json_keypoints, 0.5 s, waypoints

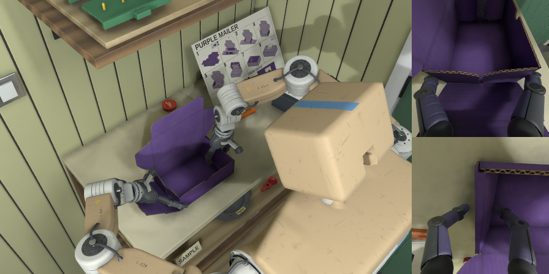R 479 -140 28, 14 1 -99, 2 100 1, 41, tips 0 -29 146, 0 29 147. L 485 72 29, -1 -78 -63, -100 1 0, 126, tips 0 83 140, 0 -80 141. Base. Camera -123 451 1053, 50 -45 -74, -67 -75 0
{"right": {"points": [461.9, -140.8, 147.1, 478.3, -170.6, 28.0, 479.6, -109.4, 28.6], "thumb": [0.0, -28.9, 145.9], "index": [0.0, 28.8, 147.1]}, "left": {"points": [486.3, 165.0, 104.0, 412.4, 72.6, 28.2, 558.4, 70.7, 28.9], "thumb": [0.0, 82.9, 140.0], "index": [0.0, -80.0, 141.2]}, "base": [0.0, 0.0, 0.000]}

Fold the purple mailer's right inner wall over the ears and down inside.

{"right": {"points": [462.4, -140.9, 139.7, 478.8, -169.6, 20.7, 480.0, -111.0, 21.2], "thumb": [0.0, -29.2, 145.6], "index": [0.0, 26.6, 146.7]}, "left": {"points": [485.8, 164.6, 100.5, 412.2, 72.1, 24.6, 558.3, 70.6, 25.4], "thumb": [0.0, 68.2, 146.0], "index": [0.0, -60.8, 148.3]}, "base": [-0.1, 0.0, 0.000]}
